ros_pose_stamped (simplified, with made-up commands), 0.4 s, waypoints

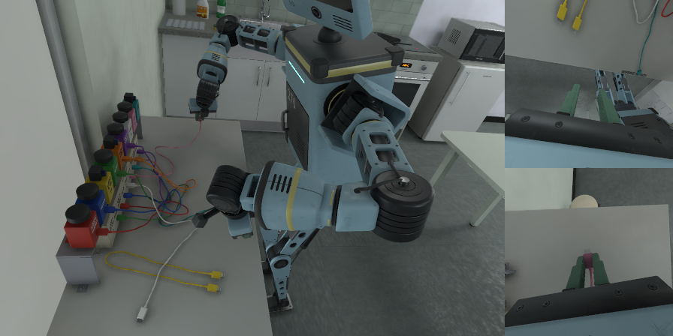R 396 -324 101, 9 -49 -87, -99 -17 -1, 15. L 316 392 199, -32 -28 -91, 4 -96 29, 34. Base. Camera 465 895 798, -21 -76 -62, -98 17 13
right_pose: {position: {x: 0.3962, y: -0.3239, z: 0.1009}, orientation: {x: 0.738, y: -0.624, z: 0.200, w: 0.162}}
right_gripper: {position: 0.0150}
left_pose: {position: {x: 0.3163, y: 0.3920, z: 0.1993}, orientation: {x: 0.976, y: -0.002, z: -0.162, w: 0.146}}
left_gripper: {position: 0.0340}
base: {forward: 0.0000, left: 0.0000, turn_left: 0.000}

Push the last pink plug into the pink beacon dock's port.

right_pose: {position: {x: 0.4460, y: -0.2718, z: 0.1209}, orientation: {x: 0.865, y: -0.432, z: 0.231, w: 0.108}}
right_gripper: {position: 0.0000}
left_pose: {position: {x: 0.3160, y: 0.3929, z: 0.1985}, orientation: {x: 0.976, y: -0.002, z: -0.162, w: 0.146}}
base: {forward: 0.0001, left: -0.0003, turn_left: 0.000}
